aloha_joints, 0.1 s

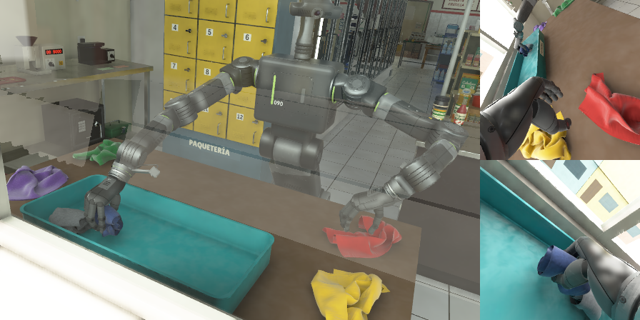R joints 67 19 -65 33 49 -33 20, 743 -257 854, 20 0 -98, 98 1 20, 13, tips 13 26 126, 22 54 127, 3 53 126, -13 49 122, -27 49 109. L joints 44 71 -48 90 113 -73 -73, 409 370 915, 0 -2 -100, -18 98 -2, 50, tips 15 -14 124, 21 -79 125, 4 -79 125, -12 -79 121, -27 -82 109. Torso joints 328. Base. Camera 1405 458 1463, -84 -40 -38, -46 88 9
[0.765, 1.246, -0.831, 1.563, 1.972, -1.279, -1.273, 0.52, 0.015, -0.014, 0.124, 0.021, -0.079, 0.125, 0.004, -0.079, 0.125, -0.012, -0.079, 0.121, -0.027, -0.082, 0.109, 1.170, 0.338, -1.137, 0.579, 0.861, -0.568, 0.349, 0.13, 0.013, 0.026, 0.126, 0.022, 0.054, 0.127, 0.003, 0.053, 0.126, -0.013, 0.049, 0.122, -0.027, 0.049, 0.109, 0.328, 0.000, 0.000, 0.000]

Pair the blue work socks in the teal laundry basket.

[0.765, 1.247, -0.831, 1.564, 1.972, -1.279, -1.273, 0.52, 0.015, -0.014, 0.124, 0.021, -0.079, 0.126, 0.003, -0.080, 0.126, -0.012, -0.080, 0.121, -0.027, -0.082, 0.109, 1.167, 0.324, -1.133, 0.547, 0.874, -0.553, 0.327, 0.00, 0.015, 0.034, 0.124, 0.021, 0.050, 0.126, 0.004, 0.051, 0.125, -0.013, 0.047, 0.121, -0.028, 0.050, 0.109, 0.328, 0.000, 0.000, 0.000]
